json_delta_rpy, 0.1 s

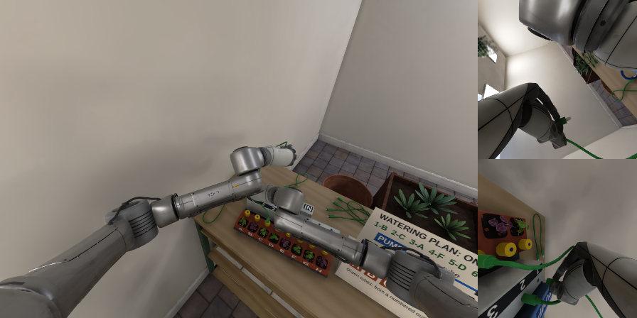R 681 -78 134, 73 -7 -68, 12 99 3, 0, tips 17 40 133, 18 62 135, 7 49 68, -11 46 60. L 722 -174 329, 90 -27 -34, 28 96 0, 0, tips 18 -39 122, 19 -61 124, 7 -49 68, -11 -47 60. Base. Head 0 42. Camera 140 -1 816, 74 0 -67, 0 -100 0

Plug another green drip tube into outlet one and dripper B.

{"right": {"position": {"x": 0.1, "y": -0.4, "z": -2.3}}}
